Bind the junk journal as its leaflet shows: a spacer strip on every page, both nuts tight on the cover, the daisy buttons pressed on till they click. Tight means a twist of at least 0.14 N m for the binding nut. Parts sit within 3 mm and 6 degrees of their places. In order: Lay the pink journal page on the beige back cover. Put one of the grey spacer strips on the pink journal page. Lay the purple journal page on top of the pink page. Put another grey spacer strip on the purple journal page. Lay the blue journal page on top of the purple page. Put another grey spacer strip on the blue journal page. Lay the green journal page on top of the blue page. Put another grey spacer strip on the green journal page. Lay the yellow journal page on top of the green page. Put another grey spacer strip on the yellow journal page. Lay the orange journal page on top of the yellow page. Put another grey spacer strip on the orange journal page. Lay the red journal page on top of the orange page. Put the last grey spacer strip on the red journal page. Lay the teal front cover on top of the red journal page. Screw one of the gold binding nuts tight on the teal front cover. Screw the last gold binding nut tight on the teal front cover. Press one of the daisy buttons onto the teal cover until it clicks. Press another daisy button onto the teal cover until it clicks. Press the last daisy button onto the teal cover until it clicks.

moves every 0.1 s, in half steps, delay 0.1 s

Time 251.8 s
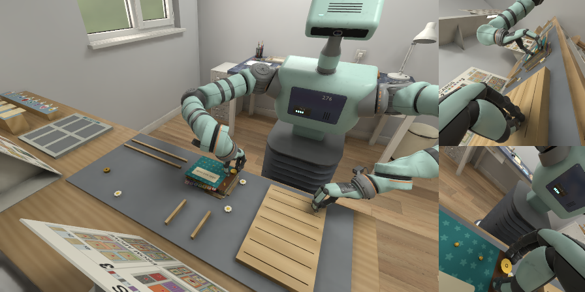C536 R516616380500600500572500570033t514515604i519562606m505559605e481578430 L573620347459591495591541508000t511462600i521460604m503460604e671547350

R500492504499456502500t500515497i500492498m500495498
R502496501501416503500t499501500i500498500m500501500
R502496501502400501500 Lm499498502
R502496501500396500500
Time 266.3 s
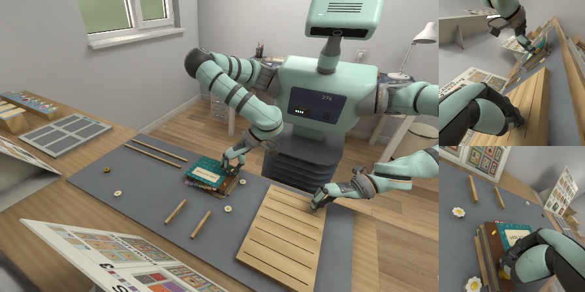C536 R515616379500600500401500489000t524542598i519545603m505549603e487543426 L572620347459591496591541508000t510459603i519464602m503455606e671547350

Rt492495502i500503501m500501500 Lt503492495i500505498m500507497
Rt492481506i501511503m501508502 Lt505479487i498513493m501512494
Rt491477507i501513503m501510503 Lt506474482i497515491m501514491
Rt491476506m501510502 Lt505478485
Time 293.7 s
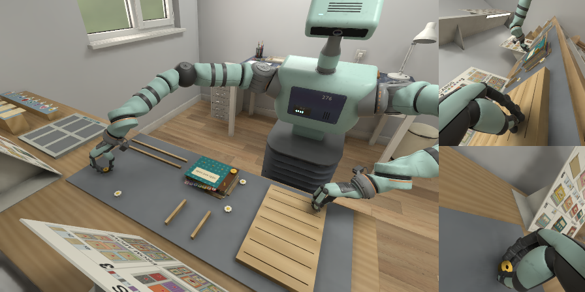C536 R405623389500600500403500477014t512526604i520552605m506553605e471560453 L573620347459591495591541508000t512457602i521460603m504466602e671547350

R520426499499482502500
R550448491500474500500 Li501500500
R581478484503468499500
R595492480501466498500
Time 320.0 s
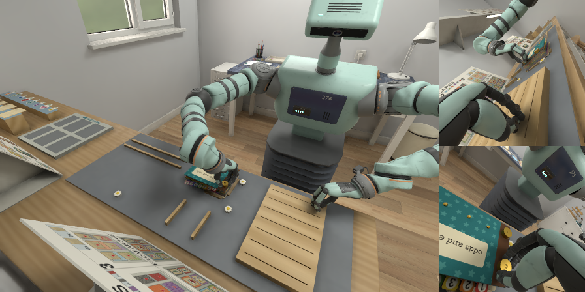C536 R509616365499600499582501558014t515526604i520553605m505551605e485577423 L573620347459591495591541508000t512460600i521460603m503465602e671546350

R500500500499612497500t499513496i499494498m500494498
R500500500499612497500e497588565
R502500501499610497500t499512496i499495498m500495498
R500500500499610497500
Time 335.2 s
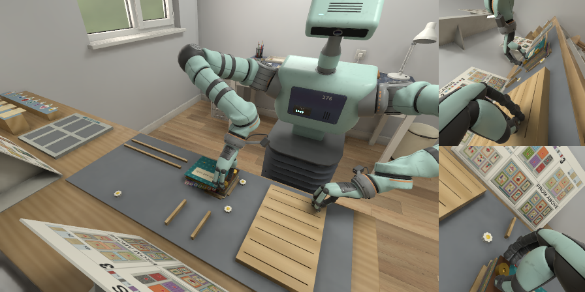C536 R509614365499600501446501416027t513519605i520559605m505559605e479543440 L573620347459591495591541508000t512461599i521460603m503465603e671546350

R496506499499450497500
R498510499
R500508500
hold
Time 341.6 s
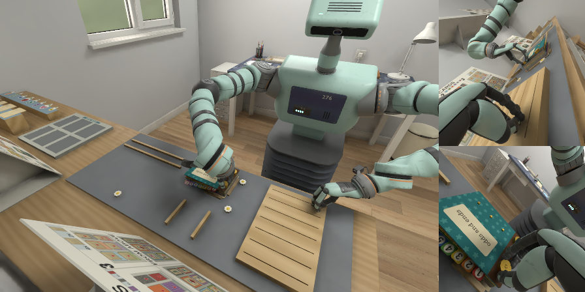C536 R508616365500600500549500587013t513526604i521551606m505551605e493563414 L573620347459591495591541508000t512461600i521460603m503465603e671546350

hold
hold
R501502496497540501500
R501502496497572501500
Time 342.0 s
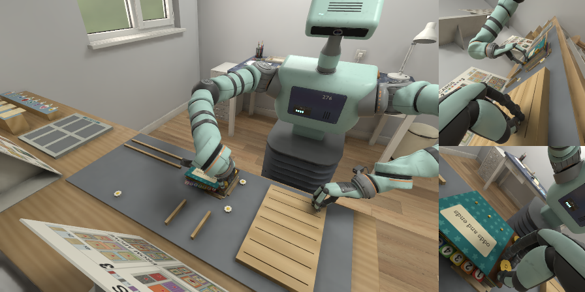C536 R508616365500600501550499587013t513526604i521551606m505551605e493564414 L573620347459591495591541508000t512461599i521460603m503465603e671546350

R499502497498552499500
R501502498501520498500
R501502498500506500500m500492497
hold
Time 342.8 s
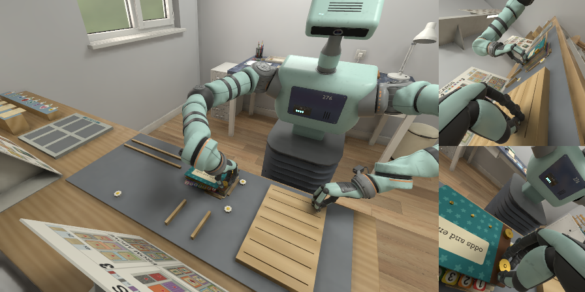C536 R509616365500600500577500564012t512526604i521552606m505549604e488571419 L573620347459591495591541508000t512461599i521460603m503465603e671546350

hold
hold
hold
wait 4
R498502499498540499500
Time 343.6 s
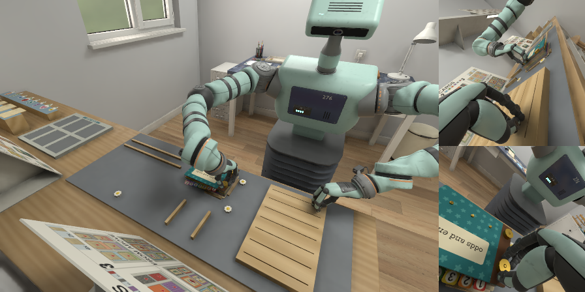C536 R509616365500600500577500564012t512526604i521552606m505549604e488571419 L573620347459591495591541508000t512461599i521460603m503465603e671546350

R496502499498572499500
R496502500500552500500
R497502501500520500500t507515495i497487495m500496499
R498502499
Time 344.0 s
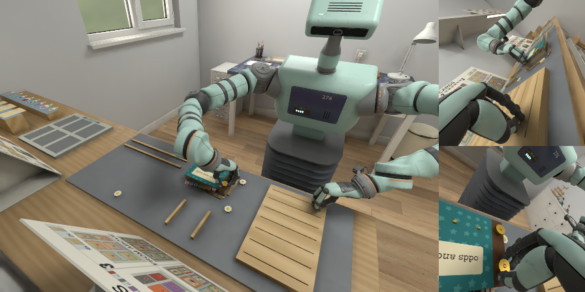C536 R509616365500600500594500535012t512526604i521552606m505549604e484578425 L573620347459591495591541508000t512461599i521460603m503465603e671546350

hold
R498500499500502500500
R498502499500528500500
R497502501499564502500e484556543
R497500503500560500500
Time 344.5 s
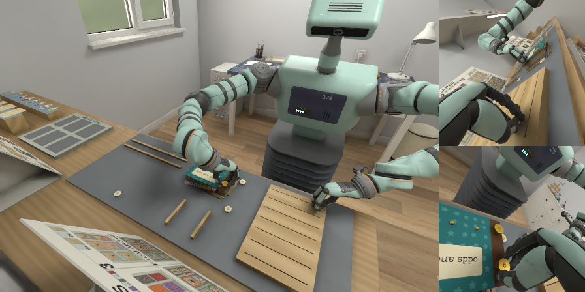C536 R509616365500600500596500527012t513526604i521552606m505548604e483580427 L573620347459591496591541508000t512461599i521460603m503465603e671546350

R497500503501530498500
R499500502500508500500i497485495
hold
Ri497487495
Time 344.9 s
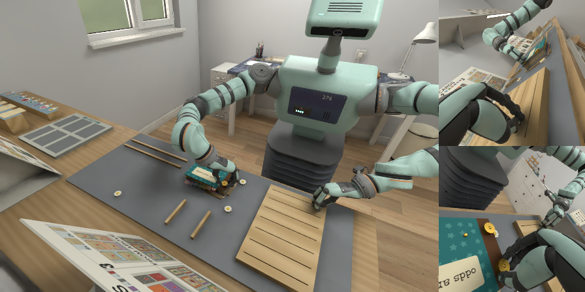C536 R508616365500600500600500500011t511526604i521552606m505548604e481586433 L573620347459591496591541508000t512461600i521460603m503465603e671546350

Rt504507498i498494498m500499499
Rt500499500i500501500m500501500
R497500501i500501500
Rt500498500i500502500m500502500
Rt501498500i500502500m500502500
Rt501497500i500503500m500503500
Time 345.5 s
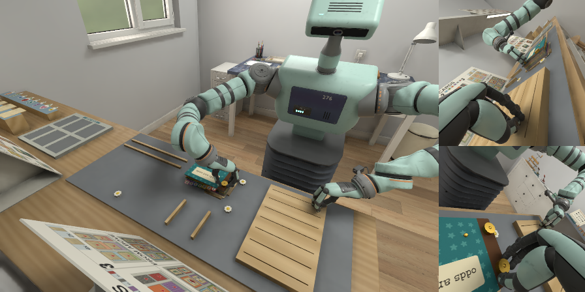C536 R508616365500600500600500500015t511525604i521553606m505550605e481586433 L573620347459591495591541508000t512461599i521460603m503465603e671546350

Rt501494500i499507499m500509500
Rt501495500i499507499m500510500 Li500501500
Rt501495500i499506499m500506500
Rt502496500i499501500
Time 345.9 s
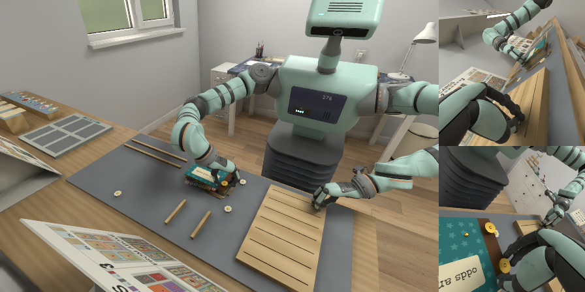C536 R508616365500600500600500500025t512521604i521559605m505557605e481586433 L573620347459591495591541508000t512461600i521460603m503465603e671546350

hold
R499496502t501497501i500498501 Li499500500
R499492504m500500501
R500488504t500501500i500499500
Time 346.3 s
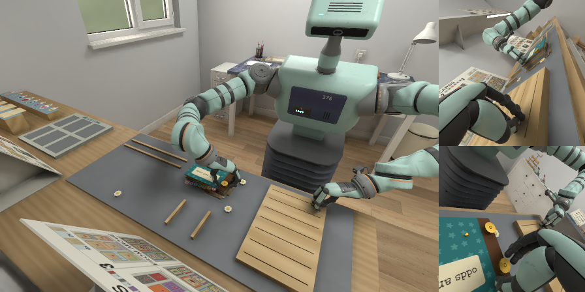C536 R508616365500600500600500500030t513517604i520560605m505559605e481586433 L573620347459591495591541508000t512461600i521460604m503465603e671546350

R500490504499474502500t500503500 Lt495505501i500501499
R499496502499432502500
R500498500502406501500
R503496499502398501500
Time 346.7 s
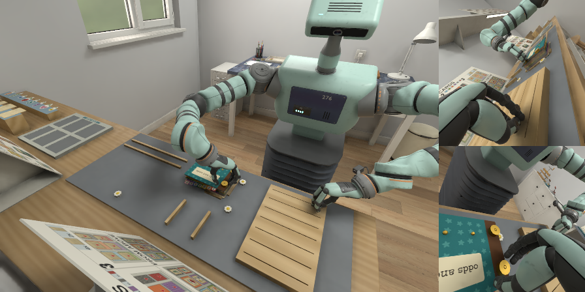C536 R508614366499600499599501515029t513518605i520559605m505560606e482580429 L573620347459591495591541508000t512461599i521459603m503465603e671546350

R502496501500398500500 Lm496493505
R502496501499400502500 Li499501500
R500496500499400502500
R500496500501398503500
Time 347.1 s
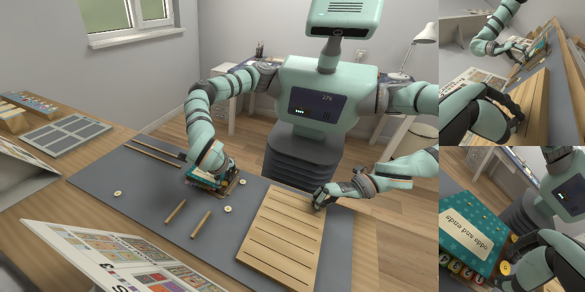C536 R508615366500600499554501584028t513519605i520559605m505560606e491564416 L573620347459591495591541508000t512462599i521460603m503465603e671546350

R499496502501398503500
R501498503501398503500
R501498503501398503500e514466497
R500498500502398501500
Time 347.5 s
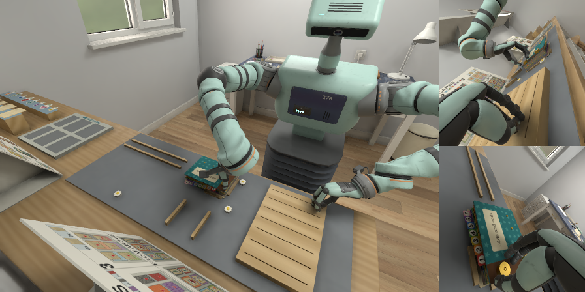C536 R508614366500600499479501598028t513519605i520559605m505560606e498552411 L573620347459591496591541508000t512462599i521460603m503465603e671546350

R500498500500400500500
R500498500500400500500
R499498502500400500500
R499498502500400500500e469482537
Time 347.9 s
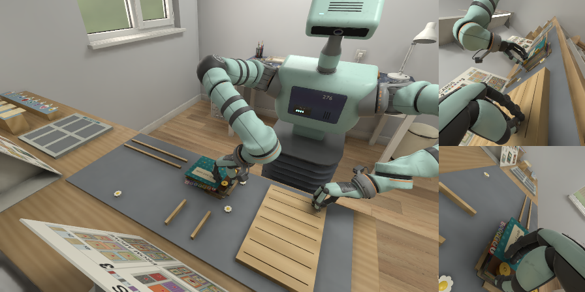C536 R508614366500600500417500555028t513519605i520559605m505560606e497544414 L573620347459591496591541508000t512462599i521460603m503465603e671546350

R499498502500400500500
R500498500500400500500
R500498500500402500500
R499498502500400500500
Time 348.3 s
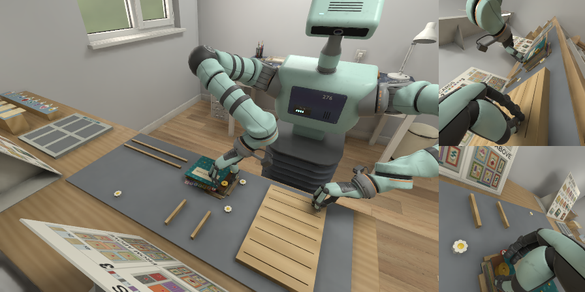C536 R508614366499600500402499481028t513519605i520559605m505560606e489540424 L573620347459591496591541508000t512462599i521460603m503465603e671546350

R499498502501400498500
R497498501501400498500
R497498501501400498500
R497498501501402498500
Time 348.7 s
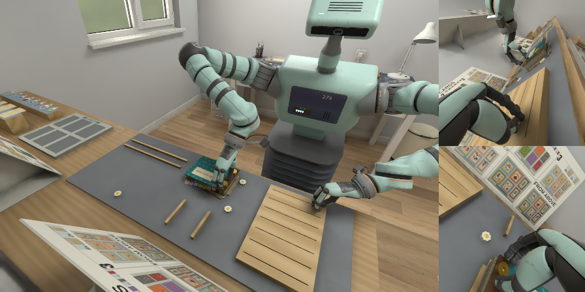C536 R508614366499600500435500424028t513519605i520559605m505560606e480542440 L573620347459591495591541508000t512462599i521460603m503465603e671546350

R496502499499428497500
R496510499497468497500
R498510499
hold
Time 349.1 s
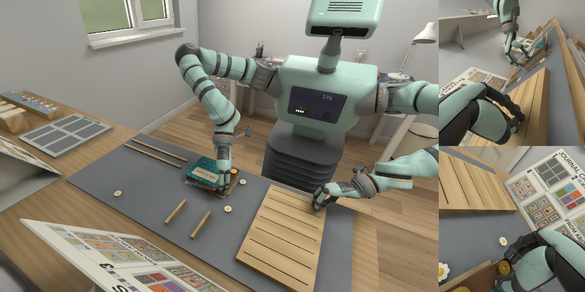C536 R508616366499600500492499400028t513519605i520559605m505560606e475544449 L573620347459591495591541508000t512462599i521460603m503465603e671546350

hold
R498504499501504498500
hold
R498504499
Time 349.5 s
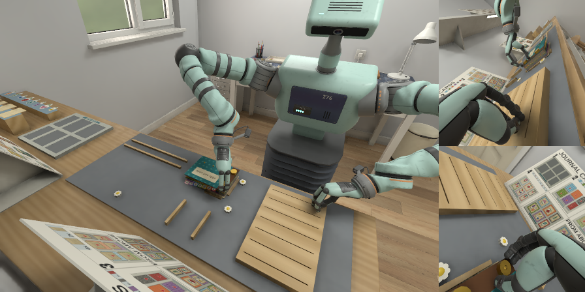C536 R508616366500600499492499400028t513519605i520559605m505560606e475545449 L573620347459591495591541508000t512462599i521460603m503465603e671546350

Li499502499
Rt500501500
hold
Rt500503500i500498500m500497500
Rt500509500i500492500m500494500
Rt500505500i500490500
Rt500506500i500495500m500494500
Rt500508499i500498500m500495500
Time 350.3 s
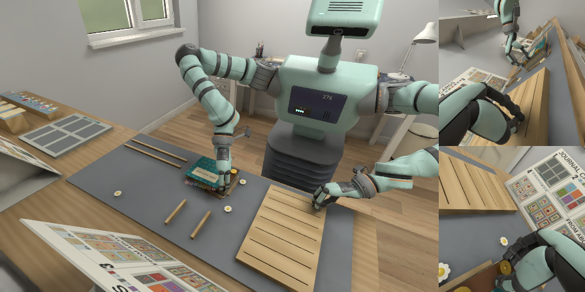C536 R508616366500600500492500400021t512520605i520553605m505555606e475545449 L573619347459591495591541508000t512462599i521460603m503465603e671546350

Ri500500499
Rt500507499i500499499m500499499
Rt501512496i499494498m500495497
Rt502522492i498489497m500490495
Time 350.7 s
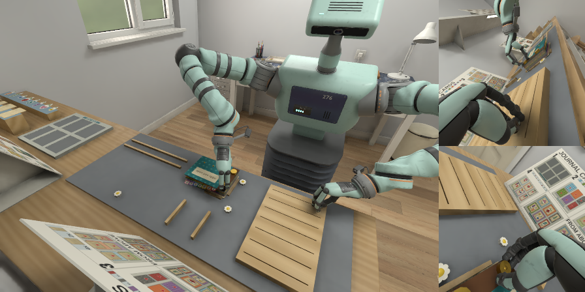C536 R508616366500600500492500400017t512523605i520553605m505551606e475545449 L573619347459591495591541508000t512462599i521460603m503465603e671546350

Rt503528488i497486495m499486493
R498504499501510498500i498486495m499487494
R498504499503552499500 Li500501499
R498504499502586501500t504527489
R500502500497566501500t505523491i497489496m499488495
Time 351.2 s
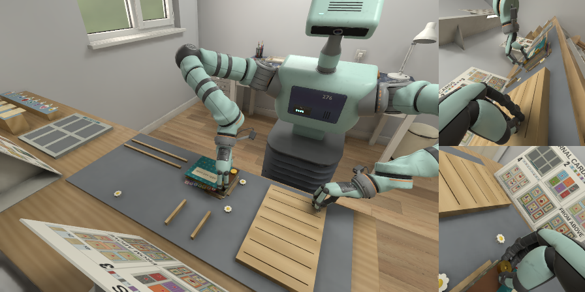C536 R508616366500600501468501405012t510526604i521550605m505551605e476545447 L573619347459591495591541508000t512462599i521460603m503465603e671546350

Rt508521492i497491497m499490496 Li499501500
R497502501t510519493i497493497m500491496
Rt511518494
R496502500503510499500t511516495
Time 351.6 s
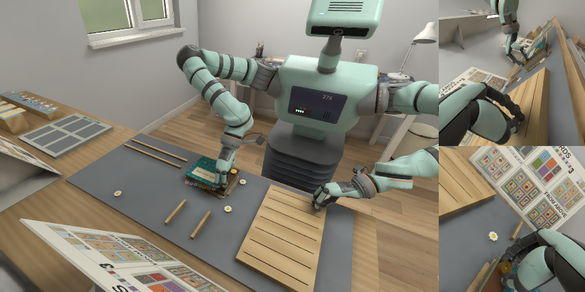C536 R508616366500600499451499413011t507526604i521550605m505551605e478544442 L573619347459591495591541508000t512462599i521460603m503465603e671546350

R497502501503542499500
R500502500500570500500
R502502501500552500500t510517494i498490497
R502502501500522500500
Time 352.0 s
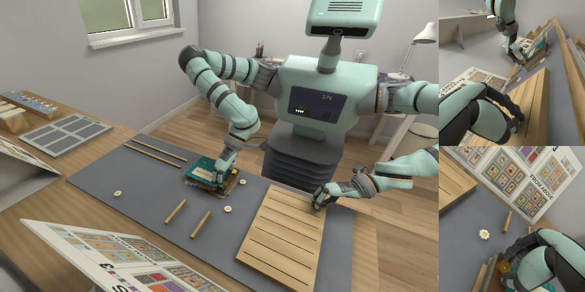C536 R508616366500600500426500433011t507527604i521551605m506549605e480543437 L573619347459591495591541508000t512462599i521460603m503465603e671546350

Rt513518494
hold
R503502499502508501500
R503504497503540499500
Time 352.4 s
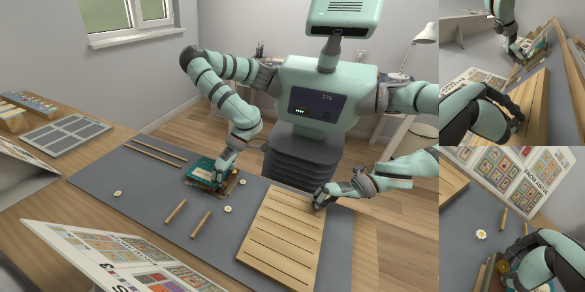C536 R507616366500600499423499436010t508527603i521551605m506548604e481543435 L573619347459591495591541508000t512462599i521460603m503465603e671546350

R503504497501570498500t514516494i497490496m499495498
R505502498500554500500
Rt513516495m499495498
hold
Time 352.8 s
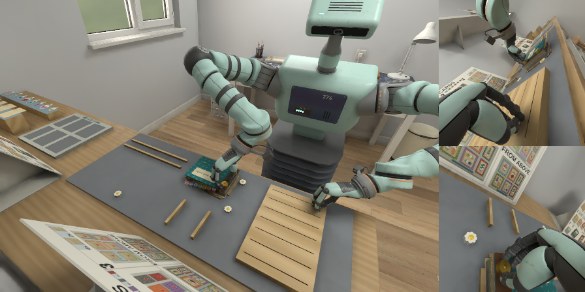C536 R508616366500600499406500465011t509526604i521551605m505549605e486542428 L573619347459591495591541508000t512462599i521460603m503465603e671546350

Rt513518494i497489496m500493497
Rt510513496i498492497m500495498
Rt504505499i499497499m500498499
Rt500499500i500501500m500501500
Rt500499500i500501500m500502500
Rt501498500i500502500m500502500
Rt502497500i500503500m500502500
Rt502494500i500507500m500507500
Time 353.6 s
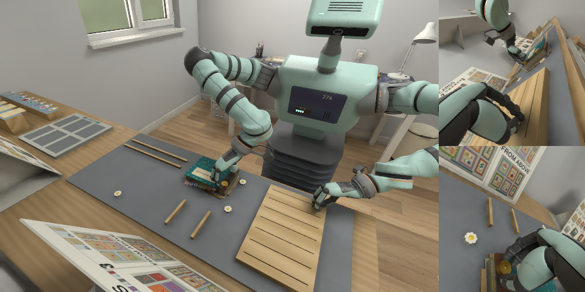C536 R508616366500600500406500465014t507525604i521552605m504551605e487542427 L573619347459591495591541508000t512462599i521460603m503465603e671546350

Rt504493500i500508500m501509500
Rt505493501i499509501m501509501
Rt506495501i499507501m501507501
Rt502500501m501505501
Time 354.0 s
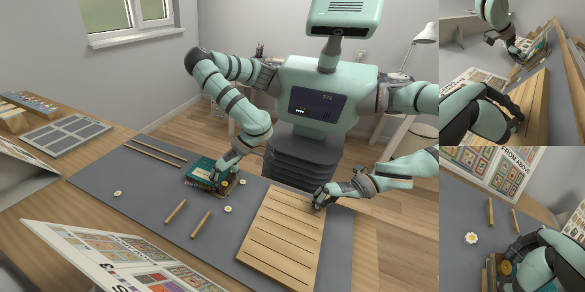C536 R508616366500600500406500466027t511519604i520558604m505558604e487542427 L573619347459591495591541508000t512462599i521460603m503465603e671546350

R498500499
R496496499t499503500
R499492497501502498500
R501490498501496498500i500498500m500499500
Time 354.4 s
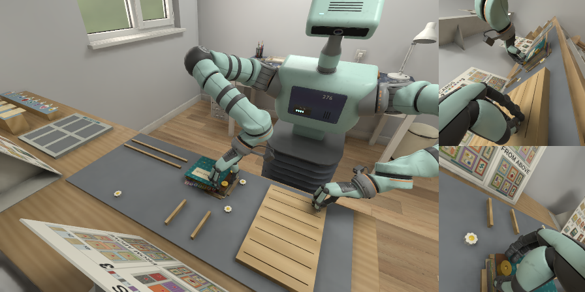C536 R508616366500600500406500466032t513518605i520563605m506562605e487542427 L573619347459591495591541508000t512462599i521460603m503465603e671546350

R500492500500460500500i500497500m500497500
R500496500500424500500i500496500
R497498501501408498500m500497500
R497498501499402497500
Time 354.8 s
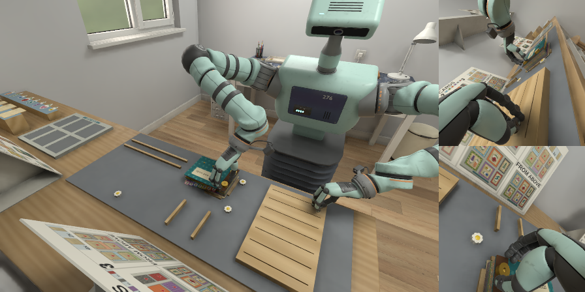C536 R508614365500600500420500440028t513520604i520560605m506561605e483542433 L573619347459591496591541508000t512462599i521460603m503465603e671546350

R499500502498402499500
R499500502498410499500
R500504500499444497500
R498510499499480497500
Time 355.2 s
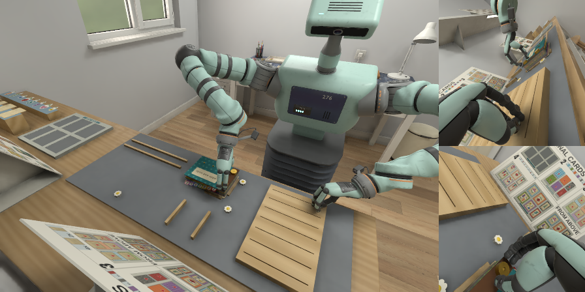C536 R508615365500600501472501404027t513520604i520559605m506559605e476545447 L573619347459591495591541508000t512462599i521460603m503465603e671546350

R500508500
hold
hold
R499504502m499501500
R499504504500500500500
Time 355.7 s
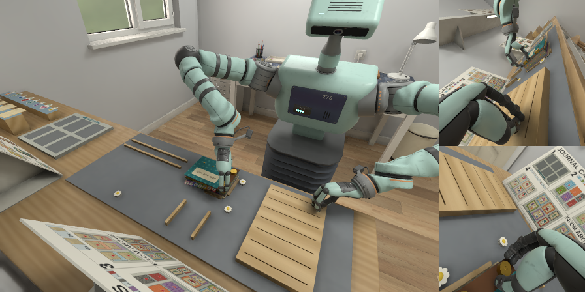C536 R508616365500600500488500401027t513520604i520559605m506559605e475546449 L573619347459591495591541508000t512462599i521460603m503465603e671546350

hold
R499504502500500500500
Rt500498501
hold
Rt500500501i500497500m501499501
Rt500504500i500495500m501496500
Rt500505500i500495500m500495500
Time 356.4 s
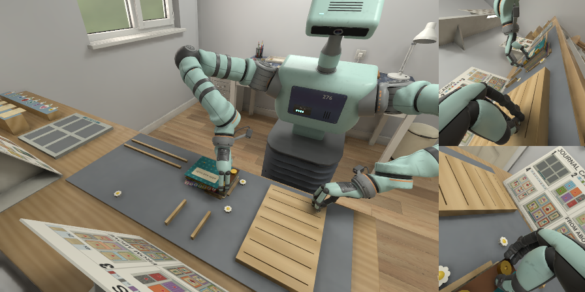C536 R508616366500600500489500401026t513521605i520559605m505559605e475546449 L573619347459591495591541508000t512462599i521460603m503465603e671546350

Rt500506500i500494500m500494500
Ri500494500m500495500
Rt500507500i500494500m500495500
Rt500508499i500500499m500499499
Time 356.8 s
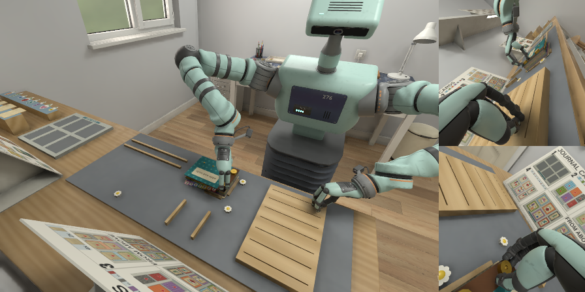C536 R508616366500600500489500401018t512522605i520553606m505554606e475546449 L573619347459591495591541508000t512462599i521460603m503465603e671546350

Rt501509498i499496499m500497499
Rt502519494i498491497m500493497
Rt503527489i498486495m499488495
R498506499498506499500t504531486i497483493m499486493
R498506499500544500500t503529486
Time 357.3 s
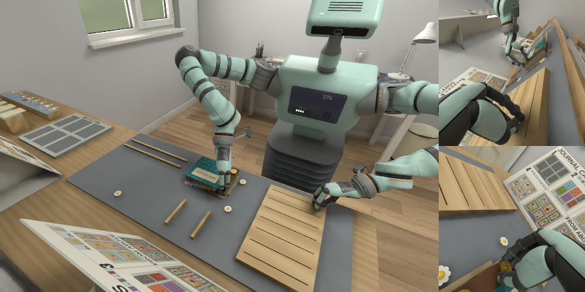C536 R508616366500600500489500401013t513526605i520551606m506552605e475546449 L573619347459591495591541508000t512462599i521460603m503465603e671546350

R498506499500584500500t504530486m499486493
R498504499499568502500
R497504501499530502500t510530487m499485493
hold
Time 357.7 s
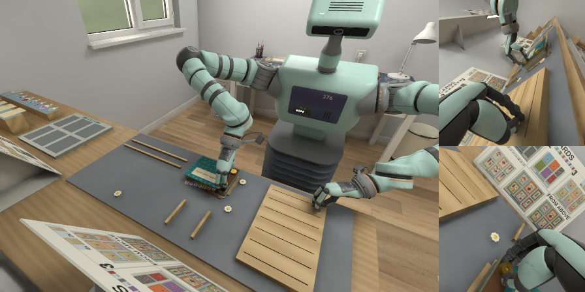C536 R509616365500600500451500413011t506527604i519549605m504552605e477546442 L573619347459591496591541508000t512462599i521460603m503465604e671546350

Rt513528488i498486495
R495504502500506500500
R495504502500536500500t514527489i498487495m501487494e515490471
R497504503500568500500t513526489i497488495
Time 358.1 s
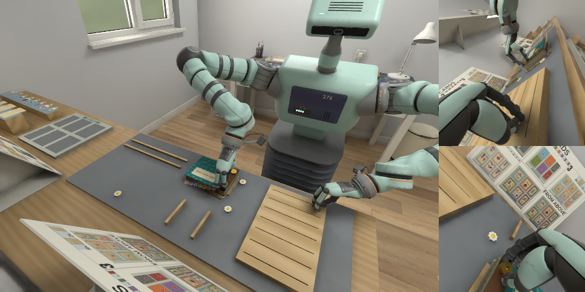C536 R508616366500600500448500415011t506527604i520549605m504551605e478546441 L573619347459591495591541508000t512462599i521460603m503465604e671546350

R497504503502556501500t514525490
R499504502t515524491i496489495m499488494
Rt516523492m498489495
Rt517522492i497489496
